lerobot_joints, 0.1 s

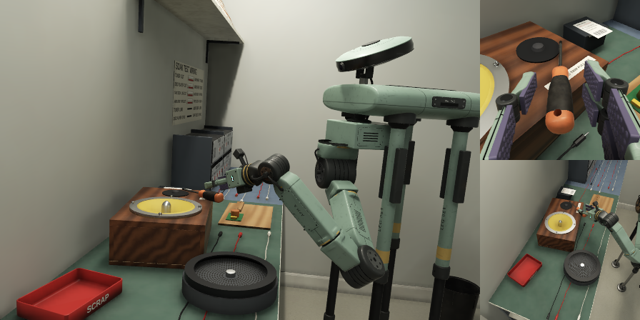R joints -87 52 61 135 77 70 19, 630 -14 184, 48 -80 -36, -86 -52 1, 50. Torso joints 612. Base. Camera 889 1227 462, -25 -95 -15, -97 25 7
{"j1.pos": -86.5, "j2.pos": 52.3, "j3.pos": 60.6, "j4.pos": 134.8, "j5.pos": 77.0, "j6.pos": 70.3, "j7.pos": 19.1, "grip.pos": 42, "t1.pos": 612.2, "forward.pos": 0.0, "left.pos": 0.0, "turn_left.pos": 0.0}

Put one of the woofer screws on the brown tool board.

{"j1.pos": -79.6, "j2.pos": 68.6, "j3.pos": 57.3, "j4.pos": 131.8, "j5.pos": 76.0, "j6.pos": 75.7, "j7.pos": 9.0, "grip.pos": 42, "t1.pos": 612.2, "forward.pos": 0.0, "left.pos": -0.1, "turn_left.pos": 0.0}
